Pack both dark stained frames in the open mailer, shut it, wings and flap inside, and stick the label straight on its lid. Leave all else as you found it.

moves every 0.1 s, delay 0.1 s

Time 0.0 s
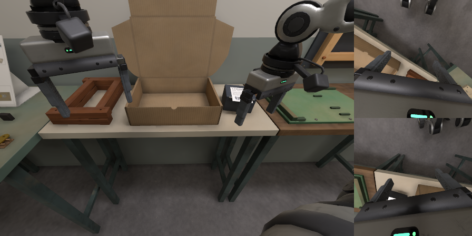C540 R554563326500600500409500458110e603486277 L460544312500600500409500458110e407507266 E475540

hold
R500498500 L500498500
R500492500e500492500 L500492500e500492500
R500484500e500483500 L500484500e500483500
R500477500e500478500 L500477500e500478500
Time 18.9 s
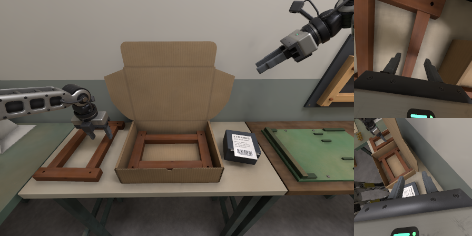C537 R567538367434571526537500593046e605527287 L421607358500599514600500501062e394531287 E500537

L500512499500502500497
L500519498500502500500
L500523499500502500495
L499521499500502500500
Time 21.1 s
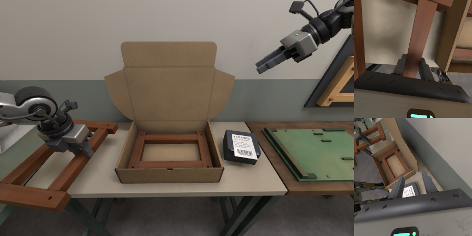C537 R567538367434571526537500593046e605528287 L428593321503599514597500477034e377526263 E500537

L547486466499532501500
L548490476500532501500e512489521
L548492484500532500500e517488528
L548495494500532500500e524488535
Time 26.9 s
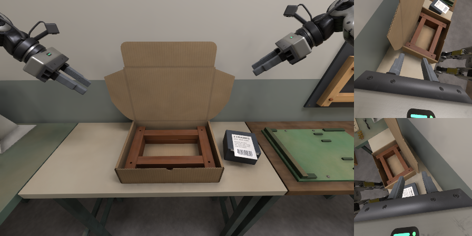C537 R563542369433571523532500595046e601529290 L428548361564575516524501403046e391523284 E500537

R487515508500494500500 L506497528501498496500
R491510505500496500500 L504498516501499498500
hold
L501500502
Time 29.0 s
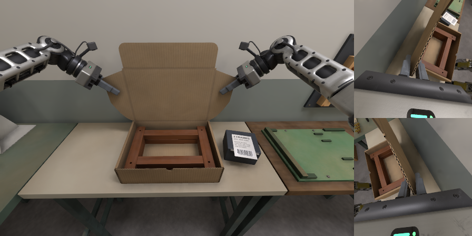C537 R543563375432571518525500597014e593538296 L445562375568571519526500403014e400530292 E500537

hold
L500500500
R500499500500500500486 L500500500500500500486
hold
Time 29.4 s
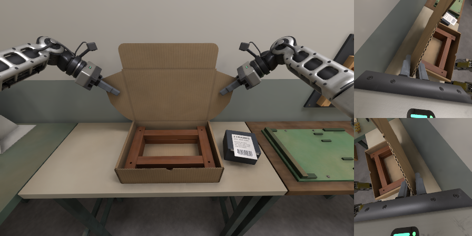C537 R543563375432571518525500597014e594538295 L445562374568571519526500403014e400530292 E500537

hold
hold
hold
hold
R500500499500505500505 L499500499499494500505
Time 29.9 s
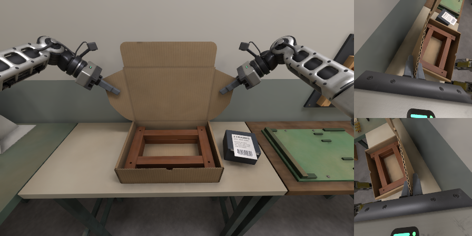C537 R543562375432571518525500597003e594538295 L445562374568571518526500403002e400530292 E500537

R499500497500511500500 L500500497499489500500
R499500496500516500500 L500500495500484500500e478494482
R498500495500520500500e524500482 L501500494500480500500
R497500494499524500500e523496482 L502500494499476500500
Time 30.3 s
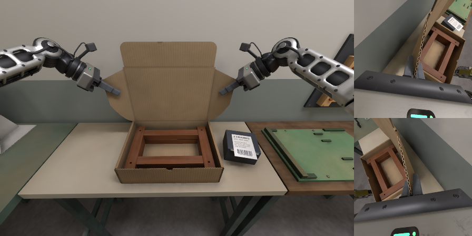C537 R542563373437571532544499590003e602540290 L446563372563570533546501411002e391528285 E500537

R496500493499526500500e520494483 L503500493499474501500
R495500493499528500500e515490487 L504501493499472501500
R494500493499529500500e508489493 L506501493499471500500
R493500494499529500500e502491499 L507501494499471500500e498490495
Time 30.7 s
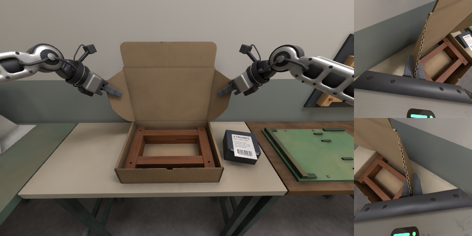C537 R540562370454570554576499565003e609536284 L448562370545570555577501436003e386522278 E500537

R492500495499529500500 L507501495499471500500e505483502
R492500496499528500500 L508501496499472500500e510480507
R492500497499527500500 L508501497499473500500
R492500499499525500500 L508500498499475500500
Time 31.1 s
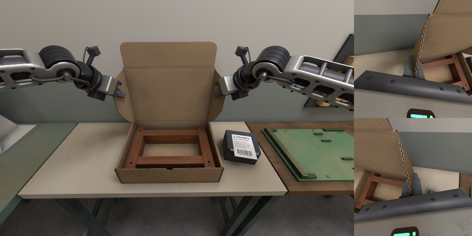C537 R537562368480570569596500529003e605533287 L451562368519570569596501473003e389516280 E500537

R493500499499522500500 L507500499499478500500
R495501496499517500500 L506501496500483500500
R496503492500513500500 L505503492501487500500
R498505487501508500500 L503506487501493500500
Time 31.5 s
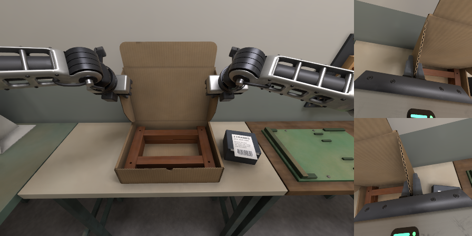C537 R535563366498569572600500502003e599533292 L453562366500569572600500499003e395514285 E500537

R499508484501503500500 L501508483500498500500
R500510481 L501511480501500500500
R500513479500500500500 L501513479501500500500e493503494
R500515479501500500500 L501516478500500500500e494503495
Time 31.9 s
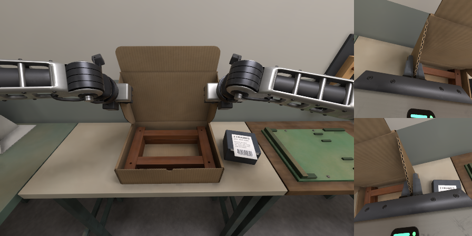C537 R534566359500566575600500500003e601535291 L454566359499565576600500501002e392516283 E500537

R500518478501500500500 L500519478500500500500e494507496
R500520479502500500500 L500521479501500500500e494511497
R500522480501500500500 L500523480501500500500e496510498
R500522482501500500500 L500523482501500500500e497511499
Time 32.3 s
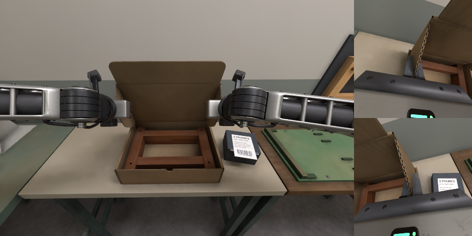C537 R534573351500561579600501500003e604539288 L454572350499561579600500501003e389520281 E500537

R500523484500500500500 L501523484500500500500
R500521487500500500500 L500522487500500500500
R500520489500500500500 L500521489500500500500
R500517492 L500518492
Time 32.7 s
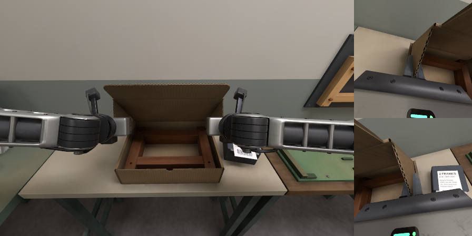C537 R534580345500558582600501500003e605544286 L454580344499558581600499501003e388525281 E500537

R500514495499500500500 L500515494499500500500
R500509498 L500510497
L500507499498500500531
R500503501
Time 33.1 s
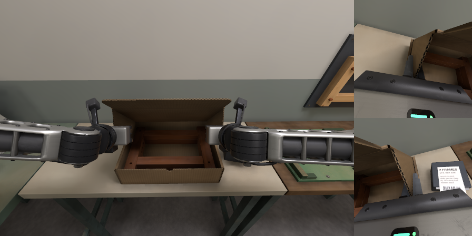C537 R534583343500557582600501500003e605546285 L454583342499557582600499501017e388527281 E500537

L500502501498500500500
L500500501
L500499500
R500503501 L500496496498500500500
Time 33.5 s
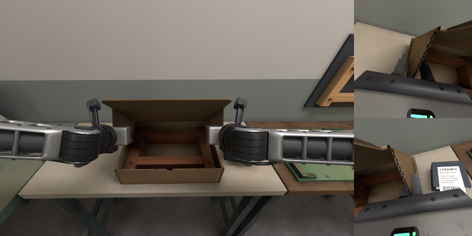C537 R534583343500557582600501500003e605546285 L454584342499559581600499501034e388527281 E500537

L500491489497500500504
L500482479495500500500e495486491
L499476470492500499503e492481485
L495473468487500494500
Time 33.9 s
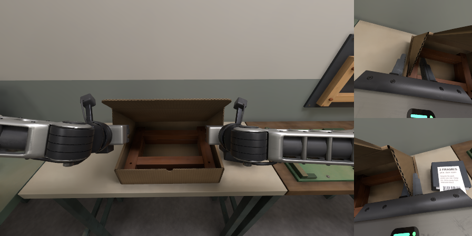C537 R534583343500557582600501500003e605546285 L454576334500564576600499501041e386522277 E500537

L489475469482500486500
L483482477479500477500
L479488487477500470500
L479489494476500466500
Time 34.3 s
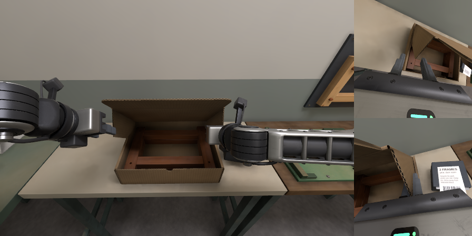C537 R534583343500557582600501500003e606546285 L447568324522581554595470506041e374524256 E500537

L482487496476500465503
L490485497476499465500
L497482499476499465500
L504481501475500465500
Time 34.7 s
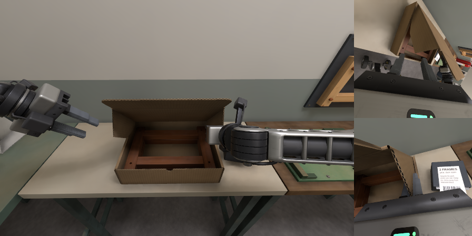C537 R534583343500558582600501500003e606546285 L442562323562574527569432525044e371529246 E500537

L509479503475500465500
L512478504476500465500
L512477505476500465500e505498517
L510477506476499466500e505500518
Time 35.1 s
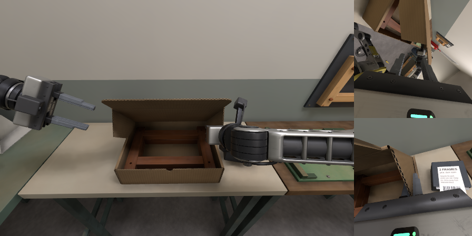C537 R534583343500558582600501500003e606546285 L446553324592539505530420553044e372529253 E500537

L508476506477499468500
L506482505482500474500
L504487504488500482500
L502494502494500491500
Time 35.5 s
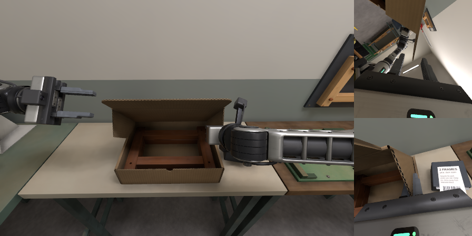C537 R534583343500558582600501500003e606546285 L449545326600503501501432573044e374531258 E500537

L501498501
hold
hold
R500503501498500500490 L505501500500500500496
L511501499500500500488
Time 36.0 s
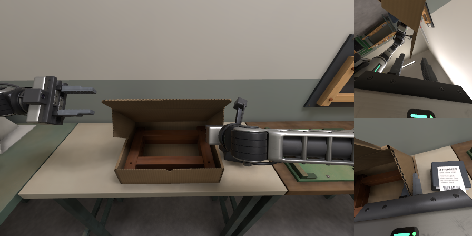C537 R534583343500558582600501500003e606546285 L449544327600500501500433574042e374531258 E500537

L518501499
L521501499500500500496
L519501499
L514500499500499500486
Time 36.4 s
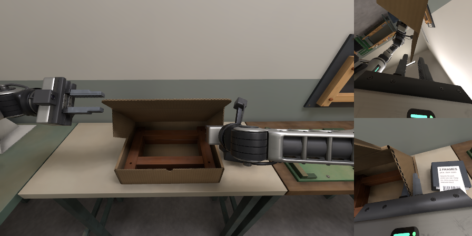C537 R534583343500558582600501500003e605546285 L457545326600500500500433574028e375531260 E500537

L507500500
L502500500500500500486
hold
R500503501498500500531
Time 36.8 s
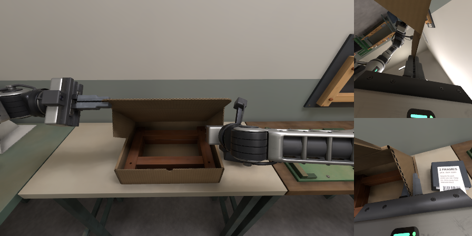C537 R534583343500558582600501500003e605546285 L459545325600500501499433574002e375531261 E500537

hold
hold
hold
R500500500 L500501500
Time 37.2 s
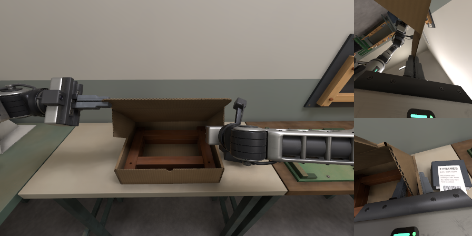C537 R534584343500559581600501500034e605546285 L459544325600500501499433574002e375531260 E500537

R500504496 L500502499504500500500
R500509492498500500500 L500504497509500500500
R501513488497500500500 L500506496514500500500
R500515485496500500500 L500507495517500500500
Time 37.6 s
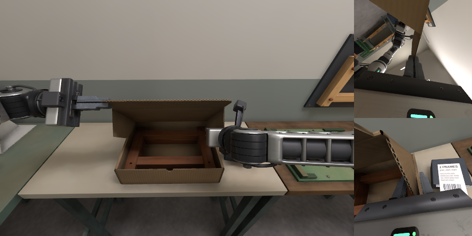C537 R534586341500560580600501500034e606547285 L460545325600500501499426568002e375532260 E500537

R500516484496499499500e501503498 L500509494521500500500
R502514486496499500496 L500511495525500501500
R511507488495498504500 L500513495528500501500
R520501489492496507500 L500516495531500501500
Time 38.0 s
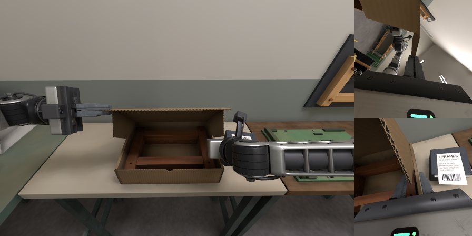C537 R535592334498565576600502501030e609548281 L460549322600500501499409542002e374535258 E500537

R526497489491496511500 L500520494533500501500
R528497489490497513500 L500523494535500501500
R528497488491498516500 L500526495537500501500
R527498488492499519500 L500527497539500501500e501505503
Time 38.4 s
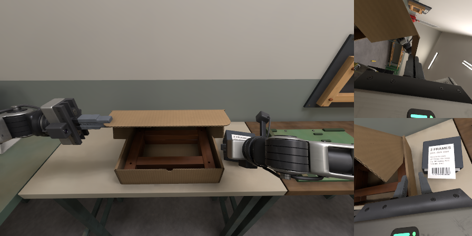C537 R546591329483573566598519505030e623542262 L460557319600499501500400494002e374538257 E500537

R525499487494501522500 L500528498539500501500e502505505
R523500488495503525500 L500528500538500502500e503509506
R520501489496505527500 L500528501537500502500
R518501491498507528500 L500527502536500501500
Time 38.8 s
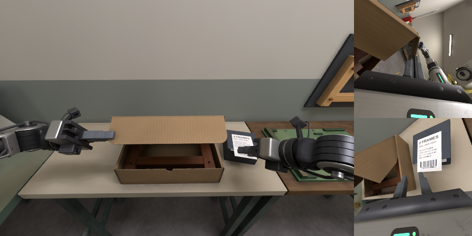C537 R557591324460568561586551499030e629536239 L460569318600500501500418442002e375541259 E500537

R516502493500509528500 L500526502534500501500
R513503494502510527500 L500524503531500501500
R510504496502510522500e500500486 L500519503525500501500e504507504
R507504498502510517500 L500515502518500501500
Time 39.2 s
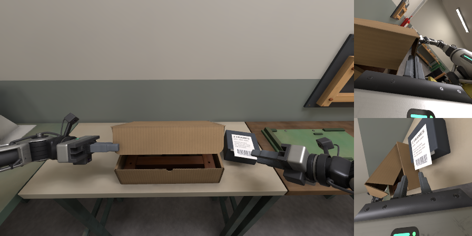C537 R563592320445549568559580490030e630534229 L460579319600499500500454411002e376546261 E500537

R504503499503509515500 L500512501515500501500
R503506499503512516500e500506501 L500514500514500501500e502503501
R503508500503515519500 L500516499513500501500e503507502
R502509501503517518500 L500517498512500501500
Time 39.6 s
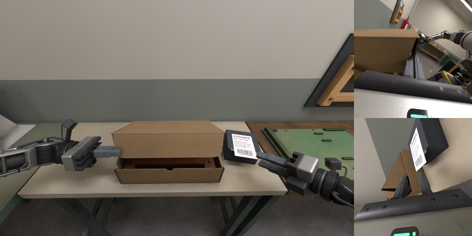C537 R565594320448532579535592486030e630535230 L460584319600499500500474403002e378549262 E500537

R501513501502519517500 L500516498510500501500
R499513503502519514500 L500515498508500501500
R498513504502519511500 L500514499507500501500
R496512505501518509500 L500512499507500501500
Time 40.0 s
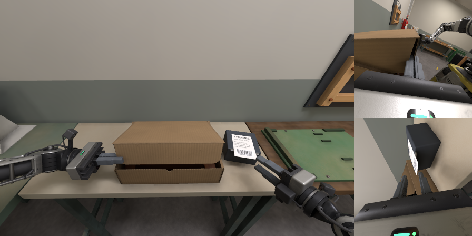C537 R565599321465519592509598483030e629541243 L460591318600499500500487401002e379553263 E500537

R495512505500516507500e491523528 L500511499506499501500
R496508503500511504500e492518519 L500509500505499501500
R499504501500505502500 L500507500504500501500
L500504500501500501500
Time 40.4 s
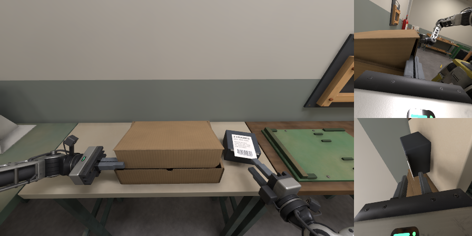C537 R564603322482516597497598483030e626548251 L460595317600500501501494400002e380554263 E500537

L500503498498500501510
R499499500 L500502498496500501507
L500501498495500501500
L500500498
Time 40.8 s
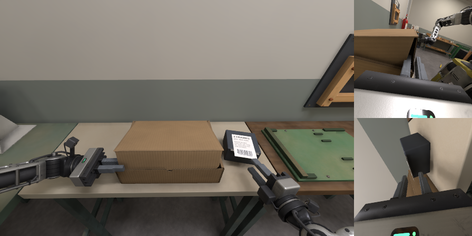C537 R564603322482516597496598483030e626548251 L460596317600500501501491400008e379554263 E500537

R500500500 L500500498498500500500
L495500499
L489500500
L481500500
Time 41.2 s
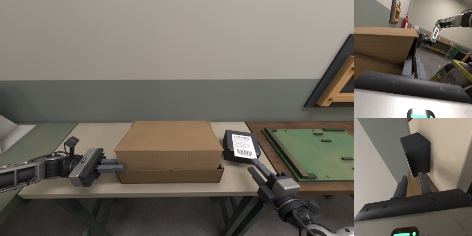C537 R564603322482516597496598483030e626548251 L458596316600500501501488401008e379554262 E500537

L474498500
L476491502500500505500
L485480504501501513500
L495468506501502521500
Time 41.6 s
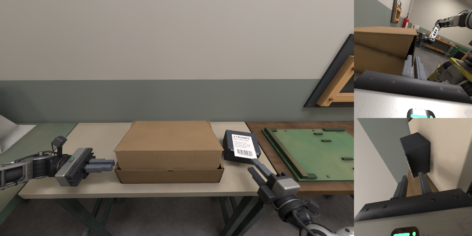C537 R564603322482516597496598483030e626548251 L449594316600506501501488401008e376549258 E500537

L502460508502502528500
L512463509502502531500
L522472510502502532503e502474514
L533485510502502532503e510478528
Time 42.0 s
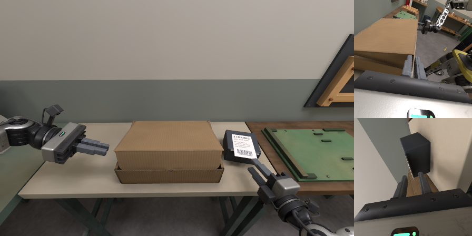C537 R564603322482516597496599483030e626548251 L452578320589545498502492400008e374537258 E500537

L540494509503501530496e517478538
L543500507503501527500
L543502507502501526495
L541503506501501525500
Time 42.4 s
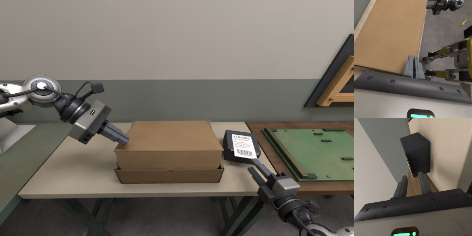C537 R564603322482516597496598483030e626548251 L469576323562578499502497400000e385527277 E500537

L537502506502501522500
L527501504502500517500
L517500503501500511500
L508500502500500505500
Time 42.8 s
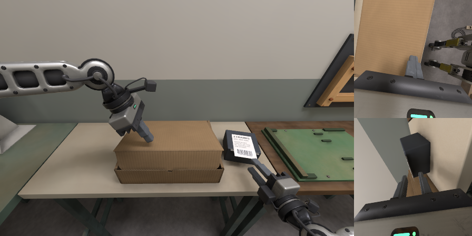C537 R564603322482516597496598483030e626548251 L482577325537593500501500400000e400518291 E500537

L503500500500500502500
hold
hold
R499500505 L500507500
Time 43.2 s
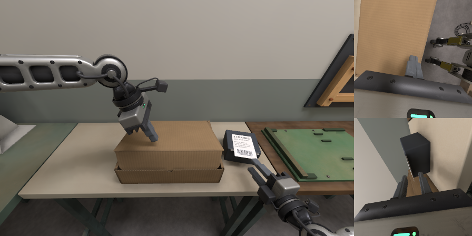C537 R564603322482516597496598483030e626548251 L484577325534594500501500400000e402517292 E500537

R498500510500500500496 L500515499
R497500516 L499522498500501500500
R497500518 L499525497
R497499517 L499526496e499508501
